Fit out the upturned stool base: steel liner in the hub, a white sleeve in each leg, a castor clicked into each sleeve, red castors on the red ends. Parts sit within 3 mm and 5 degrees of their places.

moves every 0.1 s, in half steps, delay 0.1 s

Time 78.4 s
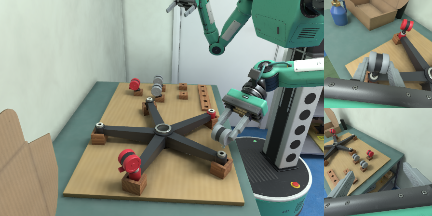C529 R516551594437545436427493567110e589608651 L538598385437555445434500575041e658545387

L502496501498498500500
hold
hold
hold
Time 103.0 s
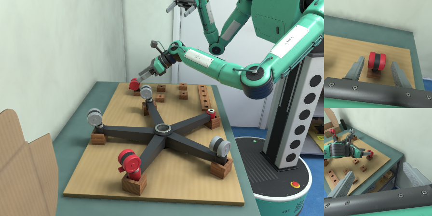C529 R516551595437545436427493568110e589608651 L472611517419559505506499600060e580585446

hold
hold
L494512500
L484528500
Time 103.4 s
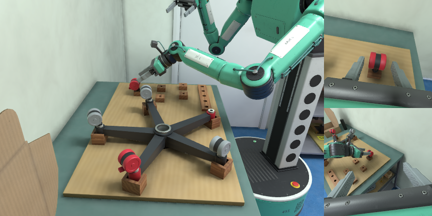C529 R516551594437545436427493568110e589608651 L472610516419559505506499600060e580585446

L482534500
L484530502
L492518502
L498504499498500500500
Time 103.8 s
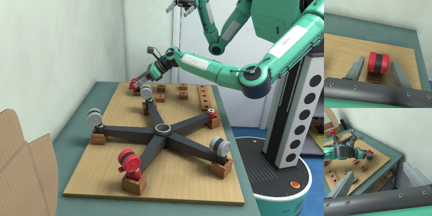C529 R516551594437545436427493568110e589608651 L467618517419559505506500600060e579586449

hold
L501496498500500500470
L504498499
hold
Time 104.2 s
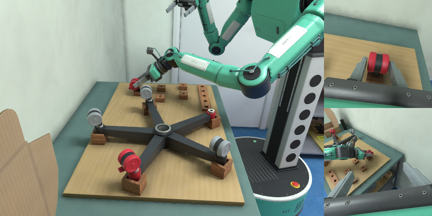C529 R516551594437545436427493568110e589608651 L467618517419559505506500600042e579586449

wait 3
L503476497
L510454491
L535448469500504500500
L566460442500508500500
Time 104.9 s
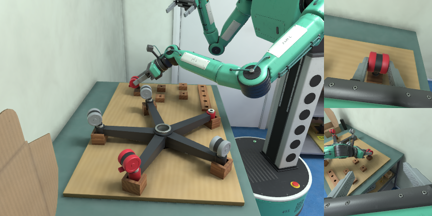C529 R516551595437545436427494568110e589608651 L467613516419559505506500600042e578584448

L581472428500510502500
L582480424500510502500
L585486425500510502500
L583484426500512502500e583484411
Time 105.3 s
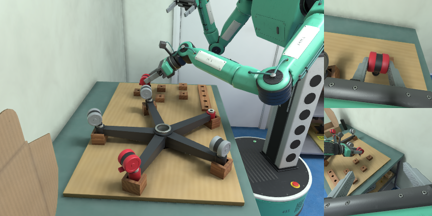C529 R516551594437545436426493567110e589608651 L483607503419558510512500599041e590582429

L585484425501512504500e588478414
L586484423503510503500e590468416
L586484425500510502500e593458419
L585484425500510502500
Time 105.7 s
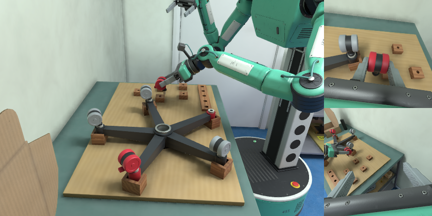C529 R516551594437545436426493567110e588608651 L498605489419557516519500598041e608577410

L583484426500510502500
L585484425500512502500
L585484425500512502500
L585484425500510502500
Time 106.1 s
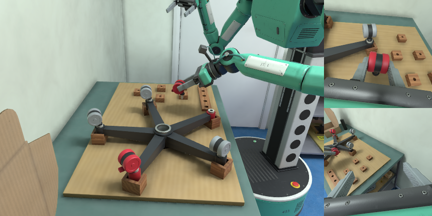C529 R516551594437545436426493567110e588608651 L517601471420555523528500596041e629565395

L583484428500510502500
L578484431500510502500
L565486445500508502500
L546490462500506502500
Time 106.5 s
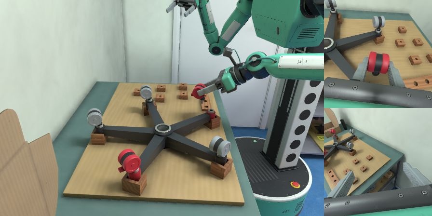C529 R516551594437545436426493567110e588608651 L533599457421554528534500594041e651546387

L524496480
hold
hold
hold
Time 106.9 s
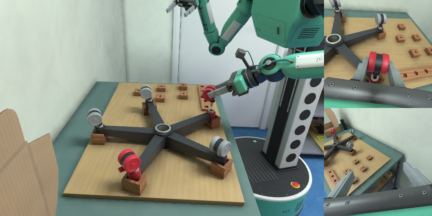C529 R516551594437545436427493567110e588608651 L541597450422553532537500593041e658539386

L502496501
hold
L503504503
L501518506499500496500
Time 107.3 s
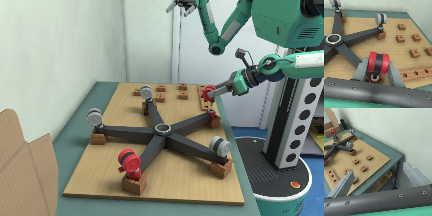C529 R516551594437545436427493567110e588608651 L541597450422553531537500593041e658538386

L501526506499500494500
L501524504
L503522503
L502522501
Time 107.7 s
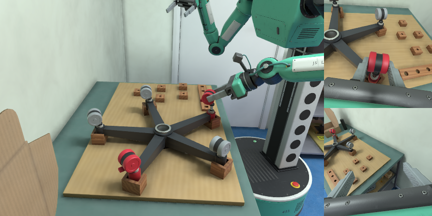C529 R516551594437545436427493567110e588608651 L540602451423556531537500593041e657541386

L502520501
L502522501
L502516501
hold
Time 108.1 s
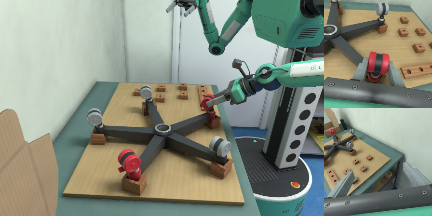C529 R516551594437545436427493567110e588608651 L540607451423556531537500593041e656544386

hold
hold
hold
L500504502
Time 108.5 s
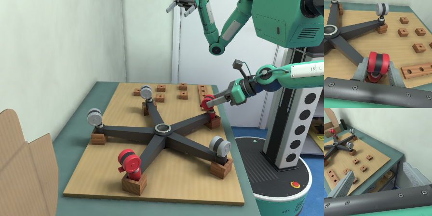C529 R516551594437545436427493567110e588608651 L541607451422555531537500593041e656544386

L500502502499500496513
hold
hold
hold
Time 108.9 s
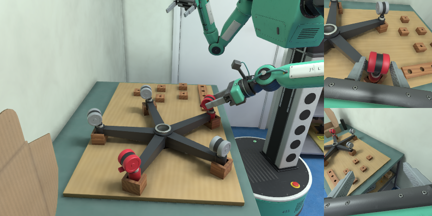C529 R516551594437545436427493568110e588608651 L540608451423556531537500593054e656544386

L505492503
L502474501
L501452498500498500536
L507426486
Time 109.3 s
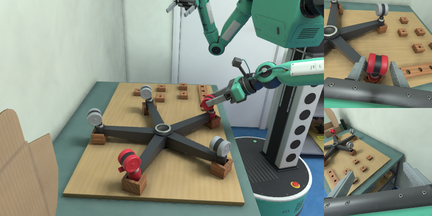C529 R516551594437545436427493568110e588608651 L540604451423556531537500593055e656543386

L516412473
L525412451
L530428437
L522456449
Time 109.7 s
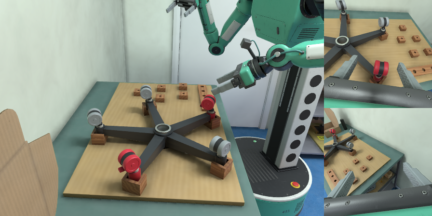C529 R516551594437545436426493567110e588608651 L544587443423556530537500593090e664531386

L512480474
L505492488
L506492490500500502500
L507490488
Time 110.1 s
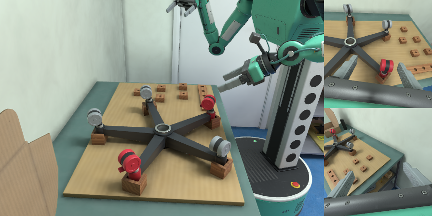C529 R516551594437545436427493568110e588608651 L546583437423556530537500593090e671524387

Re500500498 L509492487500500500500e504480501
L506492492e499474502
L509494487e500460502
L512490481500498500500e497446505
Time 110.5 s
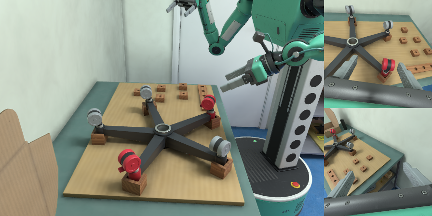C529 R516551594437545436427493568110e588608651 L548582434423556531537500593090e672520387

L510488483e487432505
L503492497500502500500e472436505
L502492500e468434506
L505492495e470434512
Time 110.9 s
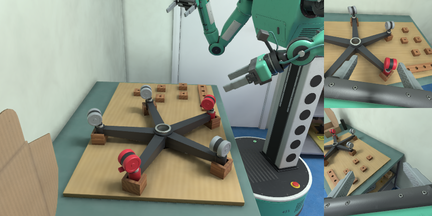C529 R516551594437545436427493568110e588608651 L549580432423556531537500593090e670507388

L508490492e470432514
L509490487e462422520
L511482477e445394534
L514480474e448398540
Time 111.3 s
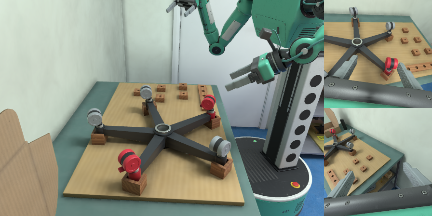C529 R516551594437545436427493568110e588608651 L550578429423556531537500593090e663491391

L511484485e471444526
Le492486508
hold
hold
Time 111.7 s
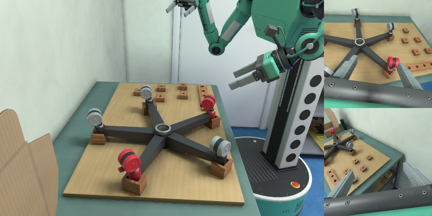C529 R516551594437545436427493568110e588608651 L551576426423556531537500593090e657477397

hold
hold
L501498504
L501498506
hold
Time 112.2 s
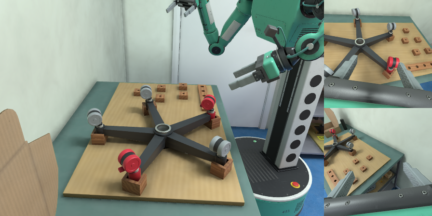C529 R516551594437545436427493568110e588608651 L551576426423556531537500593090e657477397

hold
hold
hold
hold
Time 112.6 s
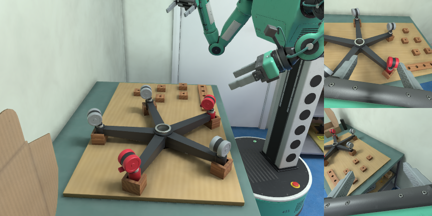C529 R516551594437545436427493567110e588608651 L551576426423556531537500593090e657478397

hold
hold
hold
hold
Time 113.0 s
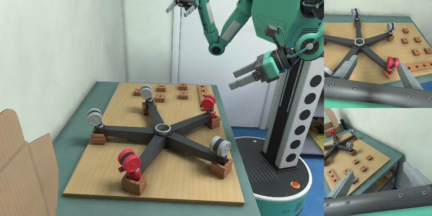C529 R516551594437545436427493567110e588608651 L551576426423556531537500593090e657478397

hold
hold
hold
hold
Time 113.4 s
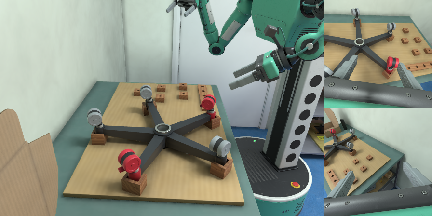C529 R516551594437545436427493567110e588608651 L551576426423556531537500593090e657478397

done
